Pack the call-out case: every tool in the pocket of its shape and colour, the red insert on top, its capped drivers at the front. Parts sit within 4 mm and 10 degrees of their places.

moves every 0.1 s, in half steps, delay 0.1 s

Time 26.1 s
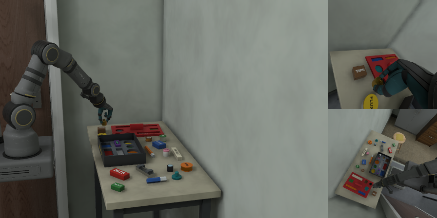C515 R431646733484598513575503566010t513523604i513555605m505537554e385552659

R555496368495506505500
R555500368497506505500
R555502368497506503500
R556504366497506503500
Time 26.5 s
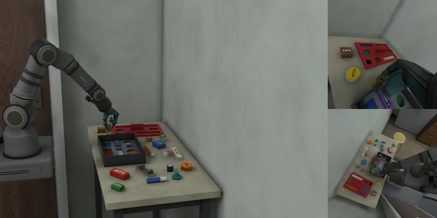C515 R440646710482598511577507563010t513523604i513555605m505537553e388550643

R556506366497506503500
R554508365497506505500
R553512367497506505500
R553516367497506505500e514520431
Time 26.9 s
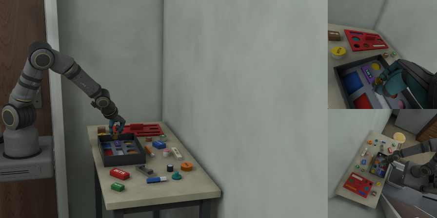C515 R450647686480597511579510560010t513523604i513555605m505537553e389550630

R552520371497506503500
R547526382497506503500t502510498m500501499
R540530401497506503500
R528534431
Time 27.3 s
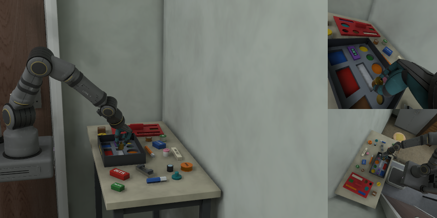C515 R457650667478597510581512558010t513523604i513555605m505537553e392554619

R517532457
R509522480
hold
hold
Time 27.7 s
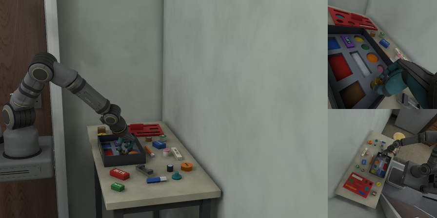C515 R461656657477597510582514556010t514523604i513555605m505538552e395558614

hold
R500504500494500500500
R499510502492500500500
R499510502492500500500
R501508502
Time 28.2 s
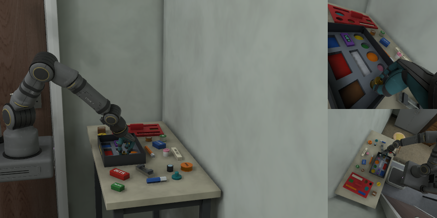C515 R461657657477597507582515556010t514523604i513555605m505538552e396558615

R502504501
R504504501
R502504501503500497500
R500506500506500491500
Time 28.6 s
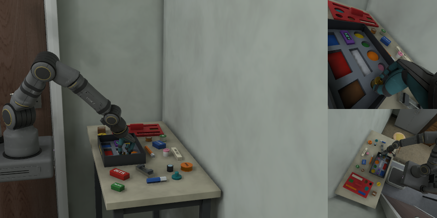C515 R462658657477597505582516555010t514523604i513555605m505538552e396558616

R497508497509500488500
R497508497509500488500
R497508497509500488500
R497506497507500489500
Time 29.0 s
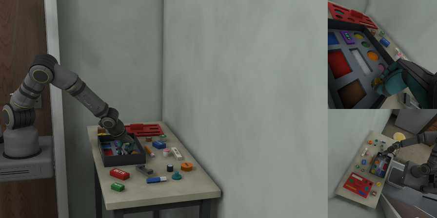C515 R461659657483598510582509556011t514523605i513554605m505538552e396560612

hold
R499502498503500497500
R500500500
hold
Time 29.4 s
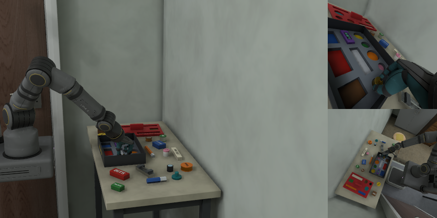C515 R461660656488598513583503556011t514523605i513554605m505538552e395561608

hold
Rt500506499i500495499
R500502500t499500500i500499500
Rt500499500i500501500
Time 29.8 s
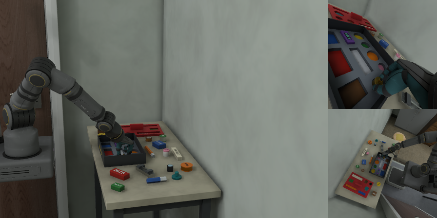C515 R461660656488598513583502556011t514523605i513555605m505538552e394562607

R500500500t500498500i500502500
R500496500t500498500i500502500
R500490500t500497500i500503500
R500476500t500493500i500507500m500499504
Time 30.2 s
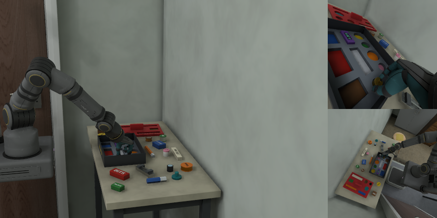C515 R461660656488598513583502556015t514520605i513557605m505538552e394562607

R506458502i500507500m500498506
R527446513497496497500t500495500m500498506
R555446527495494495500t499498500i500503500m500500505
R584458543493490494500m500501504
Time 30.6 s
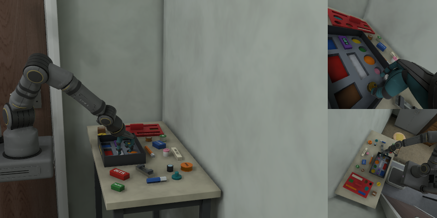C515 R463653657489599512582502557023t514514605i513564605m505536558e392559609

R603472550492488492500m500501503
R614484555490488491500m500500502
R616492555490488489500
R615498557490488489500m500500501
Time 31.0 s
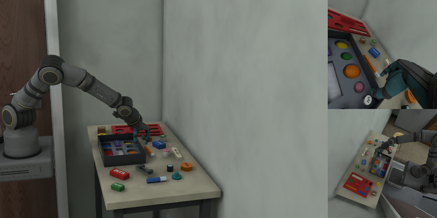C515 R481648666492599506578502563024t513513605i513565605m505537562e401562617

R614506555491488487500
R601518549493488488500
R584528541494490490500
R554534524
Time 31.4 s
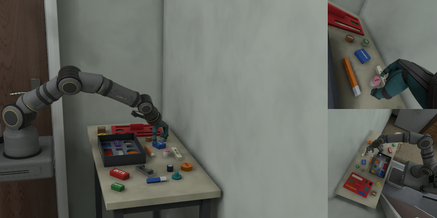C515 R501650675498600501573501568025t513514605i513565605m505537562e415573627

R526534513
R508526502
hold
hold
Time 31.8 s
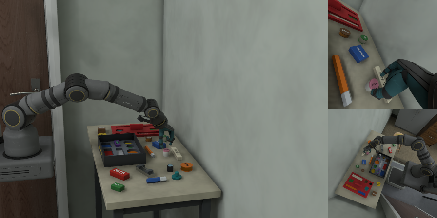C515 R506655677500600500572500570025t513514605i513565605m505537562e420581631

hold
hold
R499506498
R499514498
R499520498
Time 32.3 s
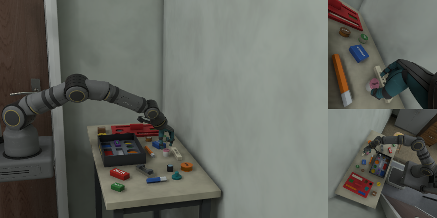C515 R506655677500600500572500570025t513514605i513565605m505537562e420581631

R499522498
R500518500
R500512500
R500506500
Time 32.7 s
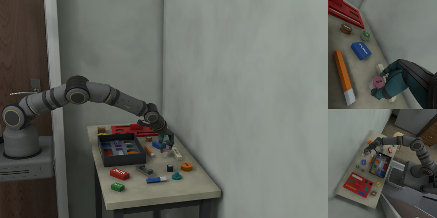C515 R506659677500600500572500570025t513514605i513565605m505537562e421583631

hold
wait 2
Rt500503500i500498500
Rt500506500i500496500
Ri500496500
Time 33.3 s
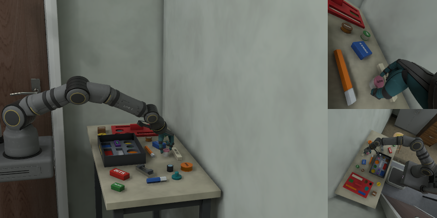C515 R505660677500600500572500570023t513515605i513564605m505537562e421583631

Rt500505500i500496500
Rt500505500i500496500
Rt500505500i500496500
Rt500505500i500496500
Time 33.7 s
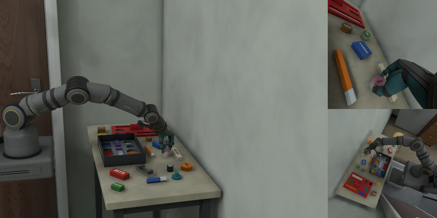C515 R505660677500600500572500570015t513520605i513560605m505537562e421583631

Rt500503499i500497500
Rt500507498i500493499m500500498
Rt501511497i501489497m500500497
R501496498
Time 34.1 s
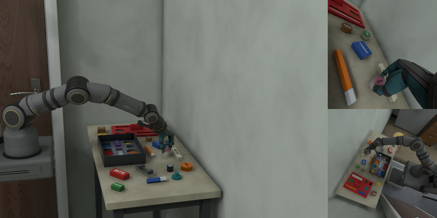C515 R505660677500600500572500570013t513522605i513559606m505537561e421583631

R495480497498498499500t501512497i502488497m500500497
R486458496498496499500
R463436490498488501500m500500497
R438428484495482505500
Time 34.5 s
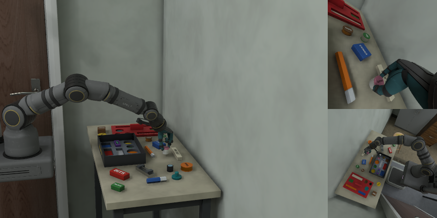C515 R504656677500600499571500571013t513522605i513558605m505537558e420581630

R412432475492474508500
R392444470489468510500m500500498
R379464466489462510500
R379486466487462509500
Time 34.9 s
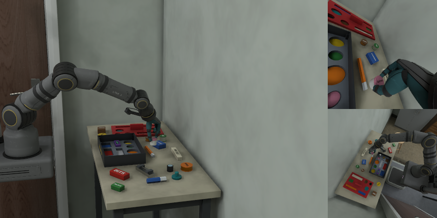C515 R489645673497600494559507581013t513522605i514558605m505537556e411569625

R403522475490470508500m500500498
R438550484494480507500
R471560492
R488552497m500501499
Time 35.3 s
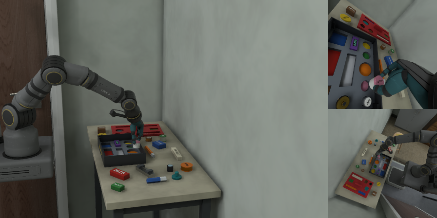C515 R473647669496599488545513589013t513522605i514558605m505537554e403562620

R496530499
R498514499
hold
hold
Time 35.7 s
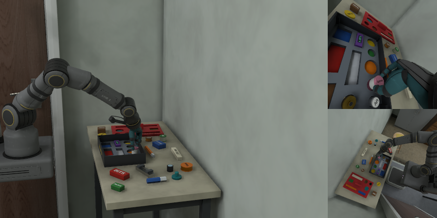C515 R472654668494599488543513589013t513522605i514558605m505538553e406565619

hold
R501504498499500498500
R501510498
R501512498
hold
R500504500
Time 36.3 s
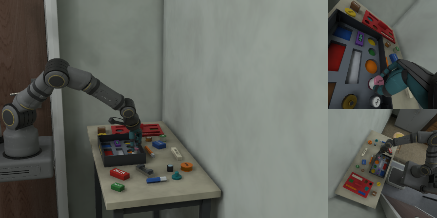C515 R472655668495599487543513589013t513522605i514558605m505538553e406565619

R501504502
R500506500505500497500
R499508498512500495500
R496510493519500492500
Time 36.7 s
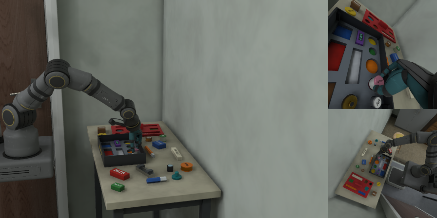C515 R472657668496599488543513589013t513522605i514558605m505538553e406565619

R496512491521498491500
R498510491515500491500
hold
R500500500502500499500
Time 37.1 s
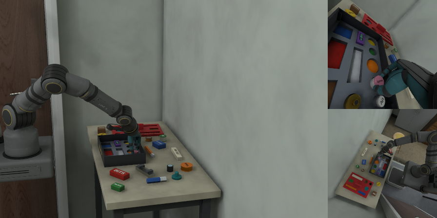C515 R472659667501600499543501590013t513522605i514558605m505538553e405569611

R500500500
hold
Rt501509498i500491498
R500500500t501503499i500497499
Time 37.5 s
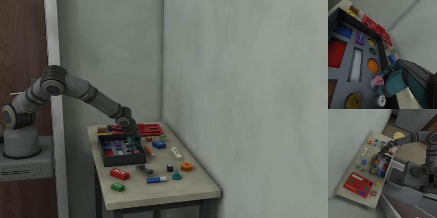C515 R472659667501600500543500590013t513522605i514558605m505538553e405569610

Rt500499500i500501500
Rt500499500i501501500
R500498500t500498500i501502500
R500496500t500498500i500502500
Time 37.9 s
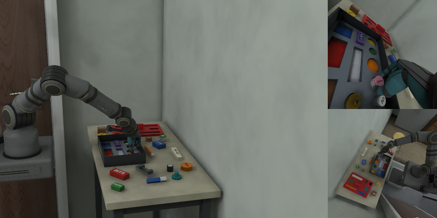C515 R472659667501600500543500590016t513521605i513560605m505538553e405569610

R500492500t500493500i500506500m500500501
R500476500t500491500i499507500m500499505
R501456504i499505500m500498506
R511442521497502495500m500499506
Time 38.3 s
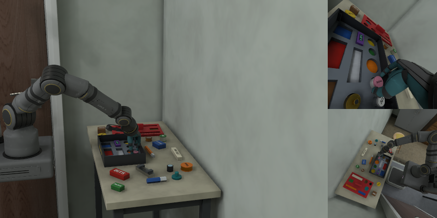C515 R472657667501600500543500590023t513515605i513565605m505537554e405569610

R523444547496502491500m500500505
R541458581493504486500
R551476604491504481500
R558490617489506479500m500500501
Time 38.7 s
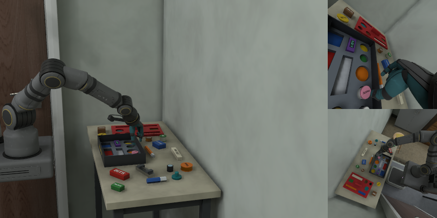C515 R475648674506600497544500590028t513511605i513567605m505536561e404564616

R559496621490506477500m500500501
R561502621490506477500
R561506623488506476500
R561512623488506476500
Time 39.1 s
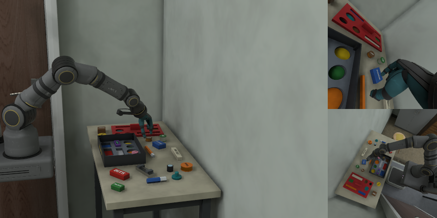C515 R486647694518598490547500588028t513511605i513567605m505536562e410565635

R557516620487506478500
R552522609489504479500
R544528592491504481500
R531532564493502486500
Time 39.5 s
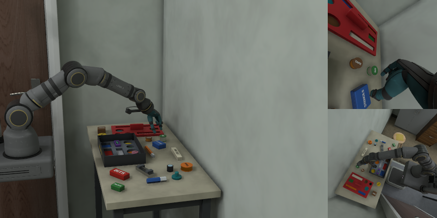C515 R496649713528595483550501587028t513511605i513567605m505536562e413574657

R518530540494502490500
R510522517
hold
hold
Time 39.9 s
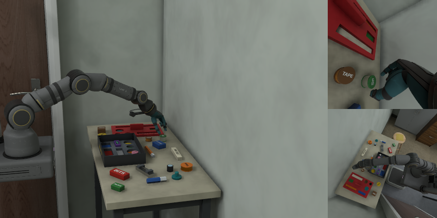C515 R501654724534591479551501586028t513511605i513567605m505536562e414583667

hold
hold
R501508496
R501518496
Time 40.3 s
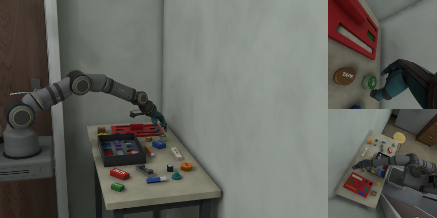C515 R501655725535591478551501586028t513511605i513567605m505536562e414584668

R501526496502500501500
R501526498
R501522498
R501516498
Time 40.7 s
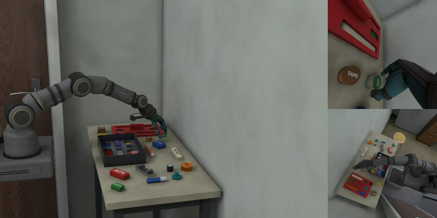C515 R501660724535591479551500586028t513511605i513567605m505536562e415586668

hold
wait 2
Rt500503500i500497500
Rt500505500i500495500
Rt500505500i500495500
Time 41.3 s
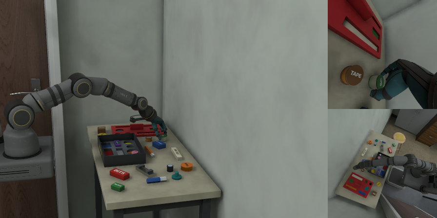C515 R502661724535591479551500586027t513512605i513566605m505536562e415587668

Rt500505500i500495500
Rt500505500i500495500
Ri500495500
Rt500504500i500495500
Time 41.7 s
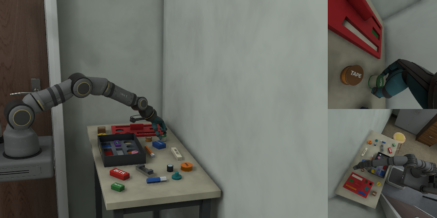C515 R502661724535591479551500586018t513518605i513560605m505536562e415587668

Rt500501500i500498500
Rt500506499i501495499m500500499
Rt500510498i501491498m500500497
R499496498t500511497i501489497
R493480494t501512497i501488497m500500497
R485458486501498498500m500500497
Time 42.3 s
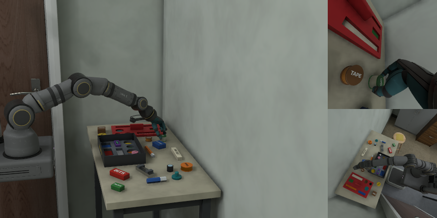C515 R501661724535591479551500586015t513520605i513558605m505537560e415587668

R465442468503498497500
R441434449505496497500m500500497
R419438431507494498500
R403446419509494496500
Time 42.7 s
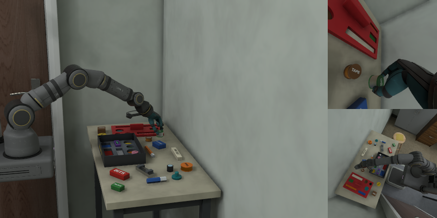C515 R496653720537591481550498587015t513520604i513558605m505537557e411575664

R397458413509492496500m500500498
R391466409509492496500
R391476409509492498500
R395492412509494498500m500501498
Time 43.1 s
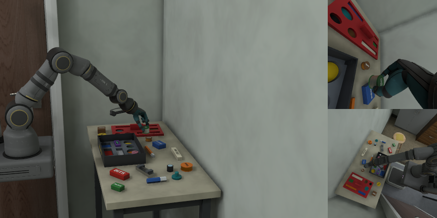C515 R479645706541591488546491588015t513520604i512558605m505537555e399557651

R425528439506494500500
R459562467
R488572491500498500500
R497558497
